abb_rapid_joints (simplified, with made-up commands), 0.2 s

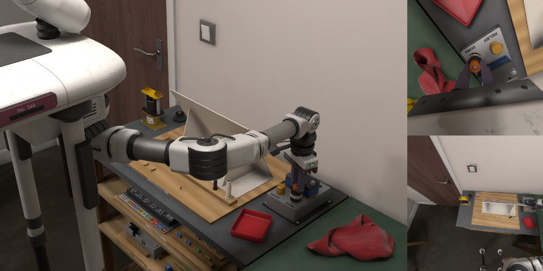R joints 78 96 -95 79 -83 86 -157, 708 -376 115, 0 1 -100, 38 92 0, 24. Torso joints 663. Base. Camera -409 -1055 1018, 63 60 -50, 69 -72 0
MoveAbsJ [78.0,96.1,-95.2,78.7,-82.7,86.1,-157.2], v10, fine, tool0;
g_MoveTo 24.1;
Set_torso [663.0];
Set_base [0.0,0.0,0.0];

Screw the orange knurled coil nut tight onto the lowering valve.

MoveAbsJ [78.0,96.7,-95.9,78.9,-82.0,85.4,-134.8], v20, fine, tool0;
g_MoveTo 0.0;
